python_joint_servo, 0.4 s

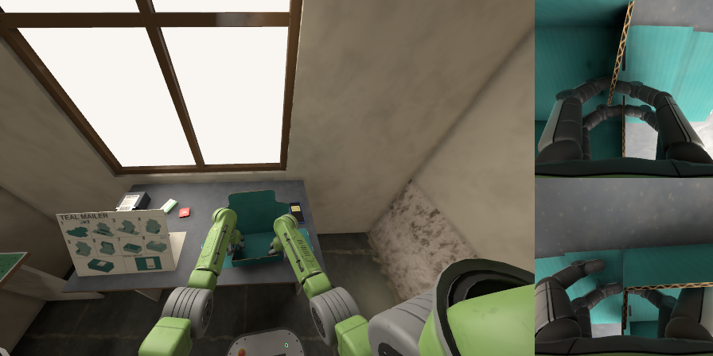R joints -10 -16 53 46 30 -99 -47, 454 -133 3, 0 0 -100, 5 100 0, 44, tips 19 -30 130, 18 30 130, -18 8 130, -18 -8 130. L joints -13 2 38 45 33 -104 -46, 506 98 17, -2 0 -100, 1 100 0, 0, tips 17 -7 134, 18 -20 143, -18 -7 129, -18 8 129. Torso joints 798. Base. Camera 111 -12 868, 70 -10 -70, -14 -99 0
right.servo_j([-0.173, -0.288, 0.925, 0.804, 0.531, -1.731, -0.817])
right.gripper.move(0.044)
right.move_thumb(0.019, -0.030, 0.130)
right.move_index(0.018, 0.030, 0.130)
right.move_middle(-0.018, 0.008, 0.130)
right.move_ring(-0.018, -0.008, 0.130)
left.servo_j([-0.225, 0.027, 0.671, 0.786, 0.575, -1.809, -0.794])
left.gripper.move(0.000)
left.move_thumb(0.017, -0.007, 0.134)
left.move_index(0.018, -0.020, 0.143)
left.move_middle(-0.018, -0.007, 0.129)
left.move_ring(-0.018, 0.008, 0.129)
torso.move(0.798)
base.move(0.000, 0.000, 0.000)

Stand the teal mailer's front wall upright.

right.servo_j([-0.171, -0.345, 1.074, 0.844, 0.618, -1.912, -0.770])
right.gripper.move(0.050)
right.move_thumb(0.019, -0.032, 0.136)
right.move_index(0.018, 0.034, 0.133)
right.move_middle(-0.018, 0.011, 0.129)
right.move_ring(-0.018, -0.012, 0.129)
left.servo_j([-0.226, 0.037, 0.633, 0.771, 0.542, -1.756, -0.800])
left.move_thumb(0.020, -0.010, 0.130)
left.move_index(0.018, -0.008, 0.139)
left.move_middle(-0.018, 0.000, 0.126)
left.move_ring(-0.018, 0.001, 0.126)
